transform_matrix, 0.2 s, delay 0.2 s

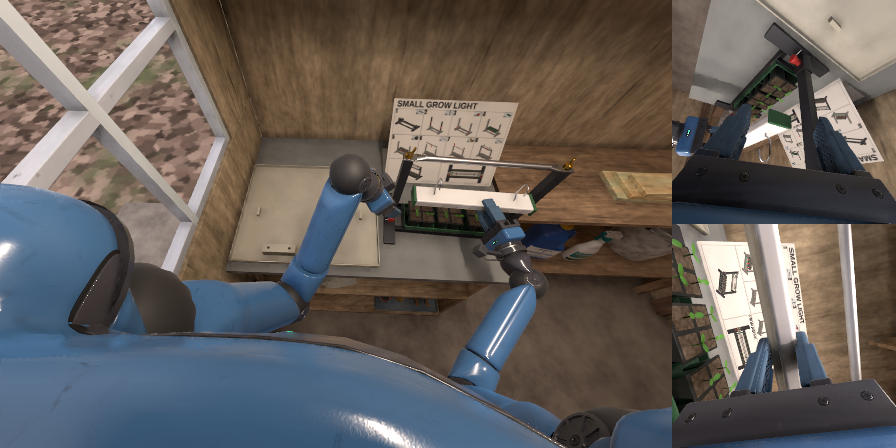R 603 -275 203, 91 42 0, 0 0 100, 30. L 504 0 265, 46 -35 -81, 74 66 13, 75. Base. Camera 96 18 792, 49 14 -86, 27 -96 0
right matrix: -0.420 0.004 0.908 0.603 0.908 0.003 0.420 -0.275 -0.001 1.000 -0.005 0.203; gripper: 0.030
left matrix: -0.494 0.737 0.461 0.504 0.660 0.663 -0.352 0.000 -0.566 0.131 -0.814 0.265; gripper: 0.075
base: 0.000 0.000 0.000

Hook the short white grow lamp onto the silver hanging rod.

right matrix: -0.420 -0.001 0.907 0.607 0.907 -0.001 0.420 -0.274 0.001 1.000 0.001 0.206; gripper: 0.000
left matrix: -0.653 0.572 0.496 0.491 0.526 0.814 -0.248 0.095 -0.546 0.099 -0.832 0.231
